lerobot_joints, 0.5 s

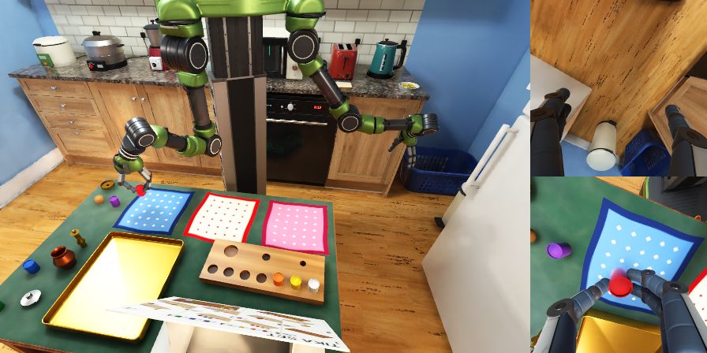R joints 48 -11 142 -28 -99 -148, 242 -478 900, -1 0 -100, 6 100 0, 21, tips 0 -19 144, 12 19 146, -12 19 146. L joints 65 32 63 -38 -110 -73, 253 740 772, 0 0 -100, -100 0 0, 126, tips 0 75 145, 12 -74 147, -12 -74 147. Torso joints 561. Base. Camera 1066 -264 1534, -74 25 -63, 32 95 0
{"right_j1.pos": 48.2, "right_j2.pos": -10.8, "right_j3.pos": 141.6, "right_j4.pos": -27.9, "right_j5.pos": -99.1, "right_j6.pos": -147.5, "right_grip.pos": 16, "right_thumb_x.pos": 0.0, "right_thumb_y.pos": -18.5, "right_thumb_z.pos": 144.5, "right_index_x.pos": 11.5, "right_index_y.pos": 19.1, "right_index_z.pos": 146.1, "right_middle_x.pos": -11.5, "right_middle_y.pos": 19.4, "right_middle_z.pos": 146.5, "left_j1.pos": 64.8, "left_j2.pos": 31.6, "left_j3.pos": 63.4, "left_j4.pos": -38.3, "left_j5.pos": -109.9, "left_j6.pos": -73.5, "left_grip.pos": 100, "left_thumb_x.pos": 0.0, "left_thumb_y.pos": 75.2, "left_thumb_z.pos": 145.4, "left_index_x.pos": 11.5, "left_index_y.pos": -74.1, "left_index_z.pos": 146.5, "left_middle_x.pos": -11.5, "left_middle_y.pos": -74.1, "left_middle_z.pos": 146.5, "t1.pos": 561.5, "forward.pos": 0.0, "left.pos": 0.0, "turn_left.pos": 0.0}

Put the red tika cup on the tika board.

{"right_j1.pos": 27.0, "right_j2.pos": -5.1, "right_j3.pos": 137.3, "right_j4.pos": -28.2, "right_j5.pos": -100.8, "right_j6.pos": -147.5, "right_grip.pos": 5, "right_thumb_x.pos": 0.0, "right_thumb_y.pos": -3.3, "right_thumb_z.pos": 138.7, "right_index_x.pos": 11.5, "right_index_y.pos": 7.0, "right_index_z.pos": 141.9, "right_middle_x.pos": -11.5, "right_middle_y.pos": 6.1, "right_middle_z.pos": 142.0, "left_j1.pos": 64.9, "left_j2.pos": 31.6, "left_j3.pos": 63.5, "left_j4.pos": -38.3, "left_j5.pos": -109.9, "left_j6.pos": -73.5, "left_grip.pos": 100, "left_thumb_x.pos": 0.0, "left_thumb_y.pos": 75.2, "left_thumb_z.pos": 145.4, "left_index_x.pos": 11.5, "left_index_y.pos": -74.1, "left_index_z.pos": 146.5, "left_middle_x.pos": -11.5, "left_middle_y.pos": -74.1, "left_middle_z.pos": 146.5, "t1.pos": 561.5, "forward.pos": 0.0, "left.pos": 0.0, "turn_left.pos": 0.0}
